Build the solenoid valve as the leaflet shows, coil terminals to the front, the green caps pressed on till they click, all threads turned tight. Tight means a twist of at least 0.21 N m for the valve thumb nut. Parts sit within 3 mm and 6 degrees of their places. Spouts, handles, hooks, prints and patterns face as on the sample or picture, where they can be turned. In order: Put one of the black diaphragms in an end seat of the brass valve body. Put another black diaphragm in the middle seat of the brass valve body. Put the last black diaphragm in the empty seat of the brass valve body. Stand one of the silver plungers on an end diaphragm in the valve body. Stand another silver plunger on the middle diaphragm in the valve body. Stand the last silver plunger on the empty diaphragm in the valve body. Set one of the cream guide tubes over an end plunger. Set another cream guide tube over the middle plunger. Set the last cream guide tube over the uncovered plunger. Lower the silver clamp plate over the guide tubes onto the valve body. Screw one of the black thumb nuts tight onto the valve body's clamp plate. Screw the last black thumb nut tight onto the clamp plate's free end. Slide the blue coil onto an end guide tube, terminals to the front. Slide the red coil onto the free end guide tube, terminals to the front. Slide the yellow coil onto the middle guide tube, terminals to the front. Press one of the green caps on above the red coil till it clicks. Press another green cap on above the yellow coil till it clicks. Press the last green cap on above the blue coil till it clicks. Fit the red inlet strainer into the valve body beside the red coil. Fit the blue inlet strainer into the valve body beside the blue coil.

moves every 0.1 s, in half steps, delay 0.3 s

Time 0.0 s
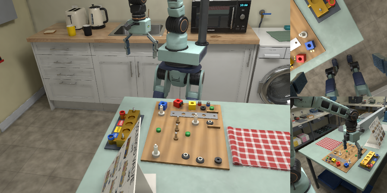C530 R491609535500600501411500545138e534504604

hold
R497498498496498500500
R491494492489494495500
R481486485483488494500
R470478476483482494500
R460468470482474495500
R451464462481468497500
R446460458481466500500
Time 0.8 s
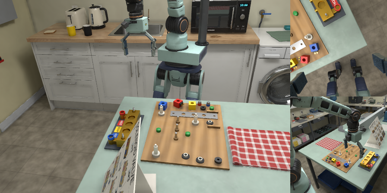C530 R489608534503600494409506540138e534504605

R442458456480464502500
R444460457479464503500
R444460457479464503500
R444458457478464505500
R442458456476466504500
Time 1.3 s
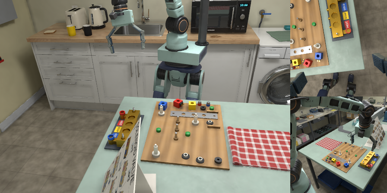C530 R474597522511597477401512507138e526506602

R444458457480466506500
R442458456482466510500
R444460457487468513500
R446460458491468514500
R451462462491470514500
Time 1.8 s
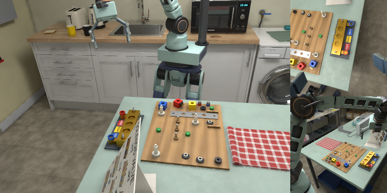C530 R459585510517591463404506472138e513512597

R456470465492476512500
R468476475496482510500
R482486484498488506500
R491494492
hold
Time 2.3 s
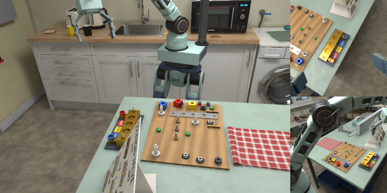C530 R445576501518590461415494447138e499522588

R500498500
hold
hold
B504503504
B515509515
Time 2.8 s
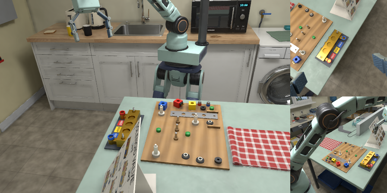C530 R444574499517591461418492444138e496526585

B528518529
B538526540
B542530545
B541529544
B536524538
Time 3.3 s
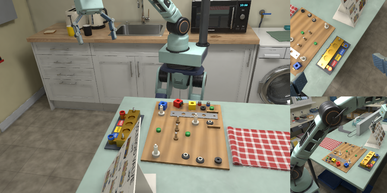C530 R452574484520590462421492439138e498526576

B525516525
B511507512
hold
hold
hold
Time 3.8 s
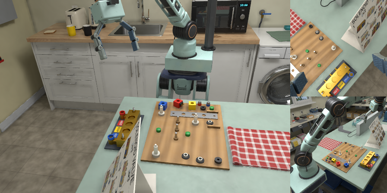C530 R476575449524591466430492429138e510526545

hold
hold
hold
hold
R505508496500498500460
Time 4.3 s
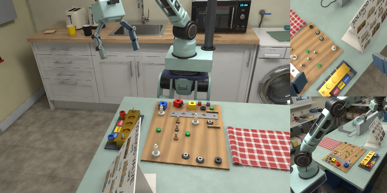C530 R476574450524591465430492429138e511526545

R513518494499498502460
R524534489499494502460
R534546484500492504460
R542564479504490509460
R549574474508486514460
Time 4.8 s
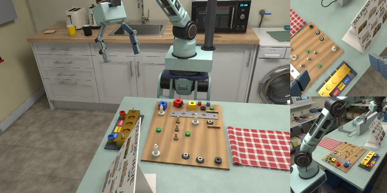C530 R477576449524591465431491429128e511525545

R552580474512484515460
R555582473512486515460
R555582473512486515472
R557580474512484515500
R555582473513484513500
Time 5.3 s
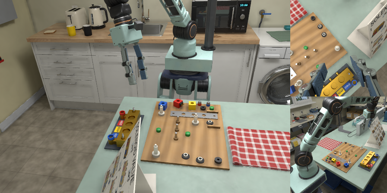C530 R489594444520594472440489421057e517525541

R552580474513484513500
R555582473513484513500
R556580472513484513500
R555580473513484513500
R555582473514484511500
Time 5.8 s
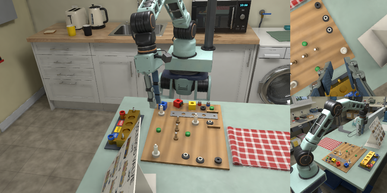C530 R506618436509599488456493411029e523531529

R555580473509484508500
R555580473504486505500
R555580473501486503500
R552580474500486500500
R539572480500488500500
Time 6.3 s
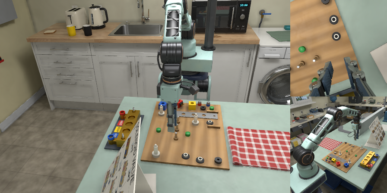C530 R521640429501600500470500405029e531545515

R527564487498492499500
R517546492498496499500
R505528496
R500512500
hold
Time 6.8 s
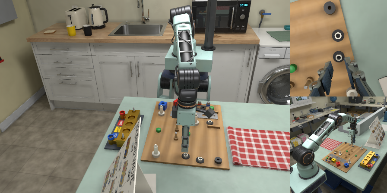C530 R531659424500600501480501402029e536558506

R500500500
hold
hold
R500506500
R500512500
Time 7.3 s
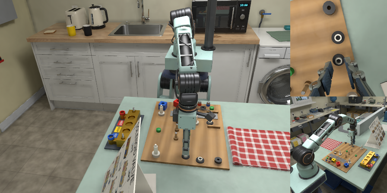C530 R532662424500600500480500402029e537559506

R500520500
R500524500
R500520500
R501514498
hold
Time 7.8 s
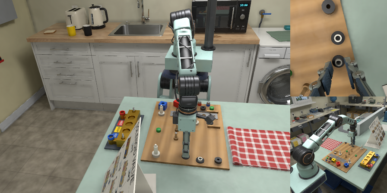C530 R532666424500600500480500402029e537561505

R500502500
R498500499500500500471
hold
R500500500
hold
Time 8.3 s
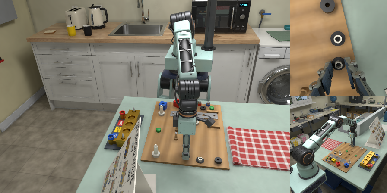C530 R532668423500600500480500402029e537563504

hold
hold
hold
hold
R499490502
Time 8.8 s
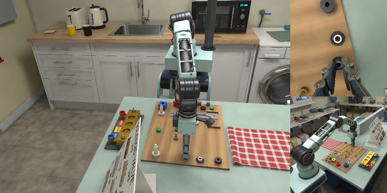C530 R532668423500600500480500402016e537563504

R497480505
R483470520
R465468537
R446470556
R435476568
R432482573
R431484575502500501500
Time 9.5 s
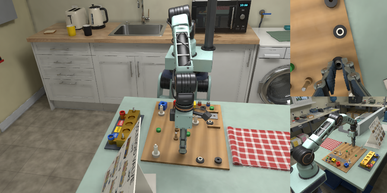C530 R528663427500600500480500402016e534555508

R428484575
R430484574
R431486572
R431486575
R431484575
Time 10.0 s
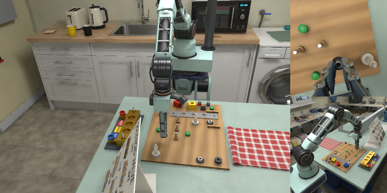C530 R510657447500600499480499402016e524540521

R430484574
R430486574
R433490571
R441502562
R452512550
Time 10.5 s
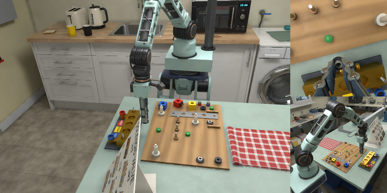C530 R491653467500600500480500402016e516530534

R472520529
R489520514
R498514503
hold
hold
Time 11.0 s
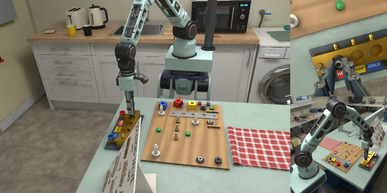C530 R477654482501600500480500402016e510528542

hold
R499506497
R498512496
R499516497
R500516500
R500514500
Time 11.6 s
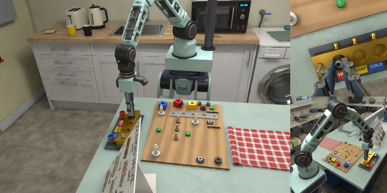C530 R477656482500600500480500402016e509529541

R500512500
R500508500
hold
hold
R500500500500500500510
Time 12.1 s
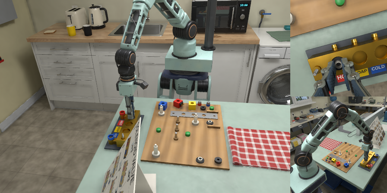C530 R477660481500600500480500402016e508531540

R500500500500500500509
hold
hold
R500500500
R500492500
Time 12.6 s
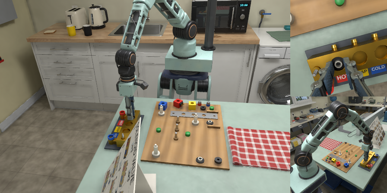C530 R477660481500600500480500402025e508531540

R504480498500500500504
R518474483
R536474466
R559484445
R574492428
R585500419e544516450
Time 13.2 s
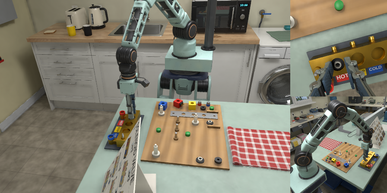C530 R479656479500600500480500402029e510530540

R590502415
R593502412
R592504414
R591504416
R592502414
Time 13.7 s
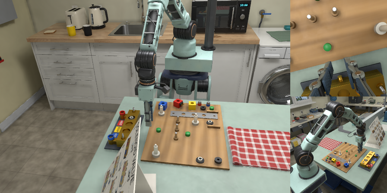C530 R498655461500600501480501402029e520533530

R593502412
R591504413
R589506416498498499500
R585508419
R571516434
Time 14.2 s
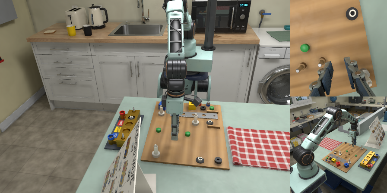C530 R523656438500600501480501402029e532544515

R554524449
R532526468
R511522486
R500512496
hold
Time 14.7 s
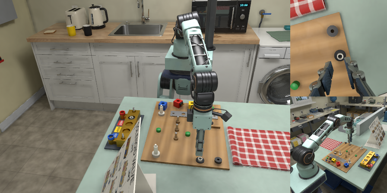C530 R545660418500600501481501402029e543563503

hold
hold
hold
R500506500
R499514502
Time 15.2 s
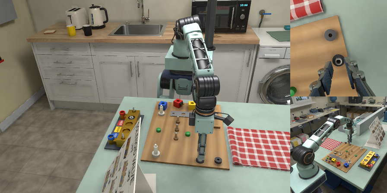C530 R545663417500600500481500402029e544567502

R499520502
R497522501
R498518499
R500514500
hold
R500502500
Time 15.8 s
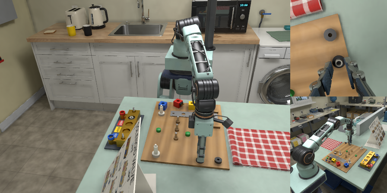C530 R545666418500600500481500402029e544568501

hold
R500500500500500500471
hold
hold
hold
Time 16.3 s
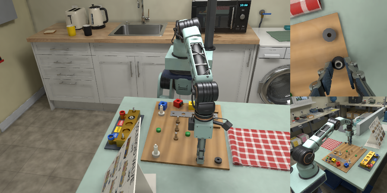C530 R545668417500600500481500402029e544569501

hold
hold
hold
hold
R499488502
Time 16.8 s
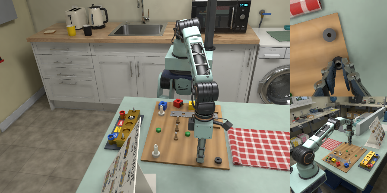C530 R545668417500600500481500402016e544569501

R492476505
R474468519
R450468537
R424470556
R406476570
R398480575
R394482577
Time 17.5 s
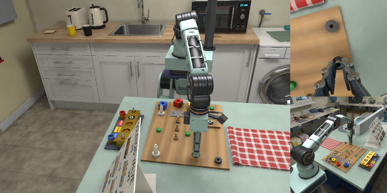C530 R539662421500600500481500402016e541561504

R393482579
R393482579
R393480579
R395482576
R397482577
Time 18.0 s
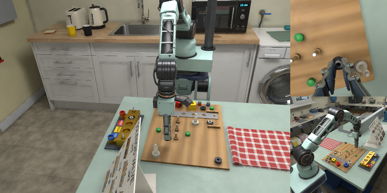C530 R513656441501600499481500402016e525543518

R402486573
R415498562
R433510550
R460520529501500503500
R483522513
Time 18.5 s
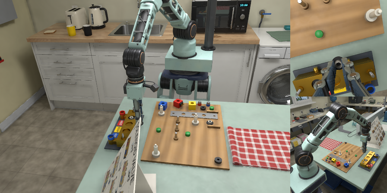C530 R484652462501600500481500402016e513535532

R493514503
hold
R500500500
hold
hold
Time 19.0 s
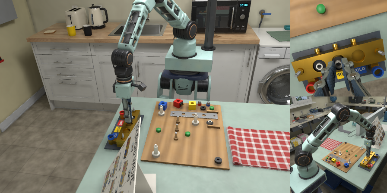C530 R474655469500600500481500402016e508536535

R500506500
R500510500
R499514502
R499514502
R499512502
R500512500
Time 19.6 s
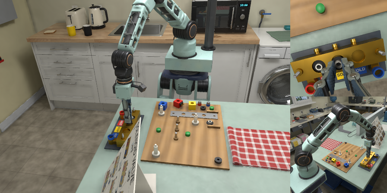C530 R474656469500600500481500402016e508536534

R500512500
R500510500
hold
hold
hold
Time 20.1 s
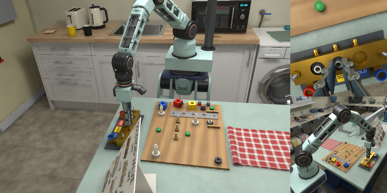C530 R474660469500600500481500402016e507538533

hold
R500502500500500500510
R500502500500500500509
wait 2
R500498500
R503488499
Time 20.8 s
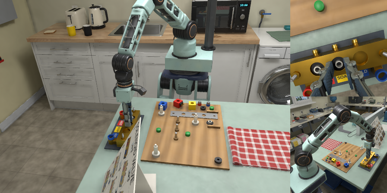C530 R474660469500600500481500402025e507538533

R512476500500504500504
R529468502500512500500
R551472502500518500500
R574482502500526500500
R597490505500534500500
R613494508500538500500
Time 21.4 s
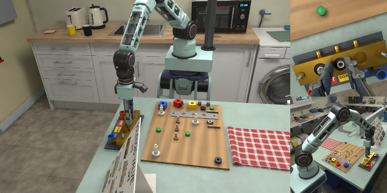C530 R476657470500600500479500402029e509535535

R622494509501542498500e577466499
R628494508501544498500
R631494507501546498500
R629492509501546498500
R628492508501544498500
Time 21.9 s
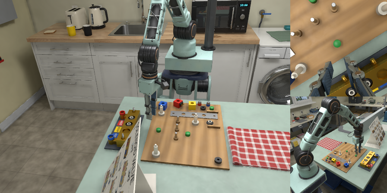C530 R504653471499600500447500415029e526525535

R631494507499546497500
R625494508499544497500
R621494508501542498500
R609500508501538498500
R593514507501532498500
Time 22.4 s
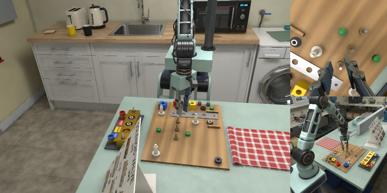C530 R539651473499600500417499444029e546519537

R566532504501526498500
R542550501501516498500
R524554499499508497500
R510542499498504499500
R502522501
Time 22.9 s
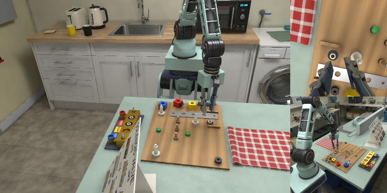C530 R565653475499600500403499474029e560519536

hold
hold
R500500500
hold
R500504500
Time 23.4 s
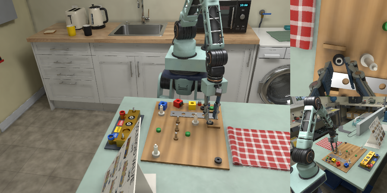C530 R569663476500600500402500478029e562523531

R498508499
R499514497
R499518497
R498520499
R500516500
R500510500
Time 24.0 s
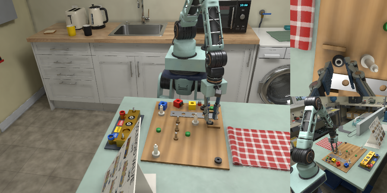C530 R569664475500600500402500478029e562524530

hold
hold
R500500500500500500471
hold
hold
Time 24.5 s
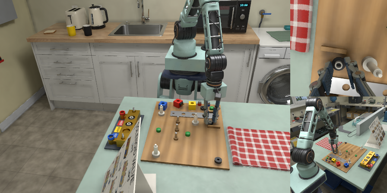C530 R569668475500600500402500478029e562526527

hold
hold
hold
hold
hold
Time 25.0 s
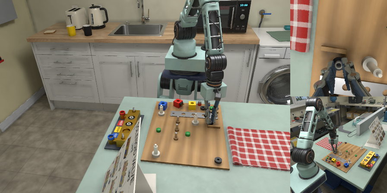C530 R569668475500600500402500478016e562526527

R499488502
R499472502
R496450500
R489432498500498500500
R470430495500494500500
R447438490502490501500
